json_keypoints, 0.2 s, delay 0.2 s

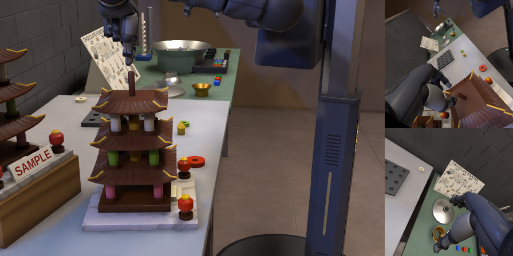R 438 -319 316, 0 0 -100, 100 5 0, 96, tips 15 -12 123, 21 106 124, 4 106 125, -13 107 122, -28 104 102. L 259 565 338, 4 -10 -99, -34 94 -11, 12, tips 15 -28 124, 15 -66 125, 7 -44 73, -10 -40 65, -21 -39 60. Base. Camera -232 1452 540, 35 -87 -34, -93 -37 0
{"right": {"points": [437.8, -319.2, 436.1, 380.0, -322.0, 316.1, 495.8, -316.1, 316.2], "thumb": [15.0, -12.0, 123.1], "index": [21.1, 105.6, 124.2], "middle": [4.0, 106.3, 125.3], "ring": [-12.5, 106.7, 121.6], "little": [-28.1, 104.4, 102.2]}, "left": {"points": [254.3, 576.9, 457.3, 253.7, 579.9, 336.3, 264.4, 550.2, 339.7], "thumb": [15.1, -28.4, 124.5], "index": [15.0, -65.8, 125.4], "middle": [6.6, -44.4, 72.9], "ring": [-9.9, -40.3, 65.5], "little": [-21.0, -38.8, 59.5]}, "base": [0.0, 0.0, 0.000]}

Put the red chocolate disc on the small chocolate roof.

{"right": {"points": [437.5, -319.3, 436.3, 379.7, -322.1, 316.2, 495.6, -316.2, 316.3]}, "left": {"points": [253.5, 576.2, 471.1, 252.4, 578.8, 350.1, 264.5, 550.0, 353.5], "thumb": [15.5, -27.9, 124.5], "index": [15.7, -65.7, 125.1], "middle": [6.5, -43.5, 73.6], "ring": [-9.9, -40.3, 65.6], "little": [-21.0, -39.0, 59.1]}, "base": [-0.2, 0.1, 0.000]}
